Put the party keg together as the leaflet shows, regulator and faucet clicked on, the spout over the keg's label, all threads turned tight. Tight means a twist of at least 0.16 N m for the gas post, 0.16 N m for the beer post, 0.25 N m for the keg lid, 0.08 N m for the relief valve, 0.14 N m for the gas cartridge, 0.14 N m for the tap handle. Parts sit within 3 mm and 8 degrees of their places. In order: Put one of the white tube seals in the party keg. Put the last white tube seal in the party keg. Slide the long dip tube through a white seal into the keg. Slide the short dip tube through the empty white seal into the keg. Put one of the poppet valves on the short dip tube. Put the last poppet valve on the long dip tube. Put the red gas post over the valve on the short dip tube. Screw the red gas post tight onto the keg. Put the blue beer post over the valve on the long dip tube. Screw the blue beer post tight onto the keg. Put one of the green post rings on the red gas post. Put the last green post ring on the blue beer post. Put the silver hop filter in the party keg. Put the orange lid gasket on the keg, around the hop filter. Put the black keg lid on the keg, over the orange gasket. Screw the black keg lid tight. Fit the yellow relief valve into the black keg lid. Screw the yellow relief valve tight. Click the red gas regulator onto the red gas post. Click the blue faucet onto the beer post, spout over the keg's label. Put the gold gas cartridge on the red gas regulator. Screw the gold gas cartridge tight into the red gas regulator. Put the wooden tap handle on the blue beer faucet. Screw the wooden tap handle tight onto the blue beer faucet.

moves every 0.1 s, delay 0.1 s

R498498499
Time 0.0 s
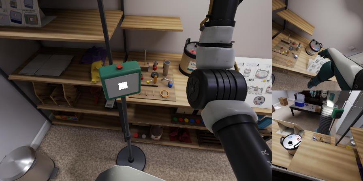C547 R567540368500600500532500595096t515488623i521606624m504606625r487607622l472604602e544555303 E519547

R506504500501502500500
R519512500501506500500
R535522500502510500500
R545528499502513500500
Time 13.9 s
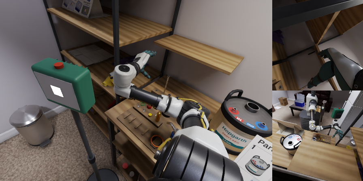C540 R523587403567558547502435576096t515488623i521606624m504604626r487606622l472604602e560594329 E444538

Rm502455454r502444453l507437475
Ri498500500m502479464r503468451l505454453
Rr502492471l503482460
Rm500498493r500499490l500499479
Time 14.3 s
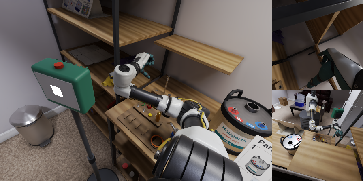C540 R523587403567558547503435576072t515488623i516604624m506545582r490541580l478539582e560594329 E444538

Rm500499496l501500496
R502503501500501501500t500505501i499496501r500501496l501501496
R508514505500502502500
R515526510500503504500t500506501i500496501r500500497l500501498
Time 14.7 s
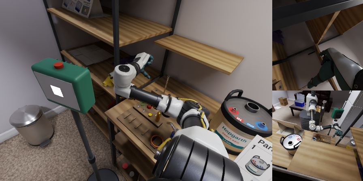C540 R523587404567558546503435576070t515489623i515605624m506543575r490540569l479538562e560594329 E444538

R521534514501503505500t500505501i500495501m500500499
R524536515501504505500t500501500i500498500
R526536515500504505500i500499500
R528534516500504506500
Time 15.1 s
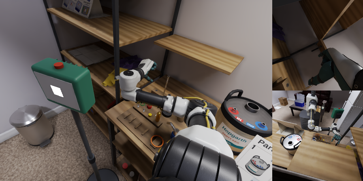C540 R530600409566561544510435576060t515495625i515598626m506543574r490540566l479539560e566590328 E444538

R530532517500504507500
R531529518499505508500
R531526520498507510500
R526518520497508511500
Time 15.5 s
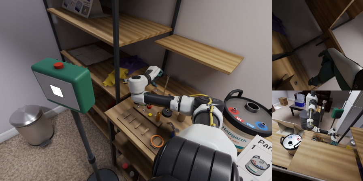C540 R542613415563567540520437575062t515494624i515599625m506543574r490540566l479539560e570585328 E444538

R518510517496509512500
R509501512496510512500
R504497507496511512500
R503496504496512512500
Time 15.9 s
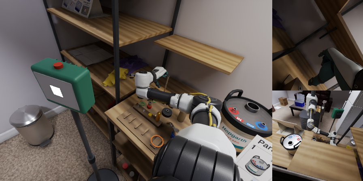C540 R549619422555578529538445575062t515494624i515599625m506543574r490540566l479539560e567586329 E444538

R503497502496512511500
R504498501497512511500
R504500500497512511500
R506501500497512511500
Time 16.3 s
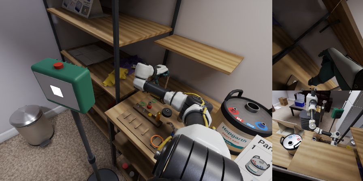C540 R550619423546587516557456570062t515494624i515599625m506543574r490540566l479539560e561590331 E444538

R507503500496512511500
R508504500496512511500
R509506501496512511500
R512508502497512511500
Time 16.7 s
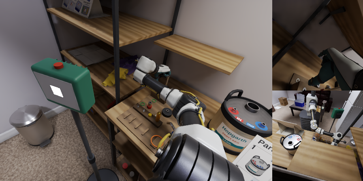C540 R552622424533594504575471560062t515494624i515599625m506543574r490540566l479539560e554590334 E444538

R514511504497512510500
R515512504497510509500
R513512503498508508500
R511507502499505505500
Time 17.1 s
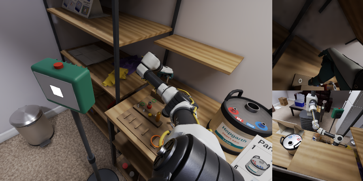C540 R556626425521598496585484550062t515494624i515599625m506543574r490540566l479539560e548590336 E444538

hold
R502499498
hold
hold
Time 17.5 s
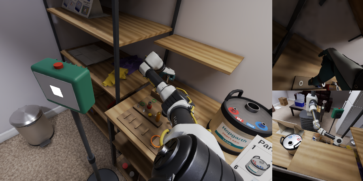C541 R559629426516598494588488546062t515494624i515599625m506543574r490540566l479539560e546590337 E444538

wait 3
R501497497
hold
hold
R500497497
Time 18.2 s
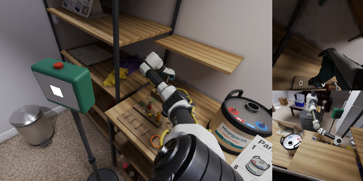C541 R559629426517598494588488546062t515494624i515599625m506543574r490540566l479539560e547590337 E444538

hold
hold
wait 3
R501501497502502502500
R502504496503504503500
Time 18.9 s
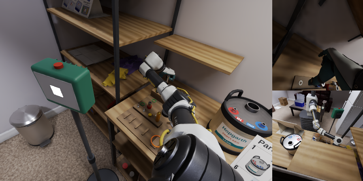C541 R559628426517598494588488546062t515494624i515599625m506543574r490540566l479539560e548589337 E444538

R503506495503505503500
R503506495502504503500
R502507495502504503500
R501509496502504503500
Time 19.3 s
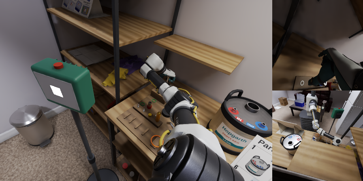C541 R559631425513599497591490541062t515494624i515599625m506543574r490540566l479539560e549590336 E444538

R500513496502503502500
R500515497
R500516497
R500514498
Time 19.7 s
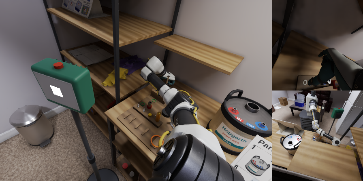C541 R559636425510599498592491537062t515494624i515599625m506543574r490540566l479539560e549591335 E444538

R500509498
hold
hold
hold
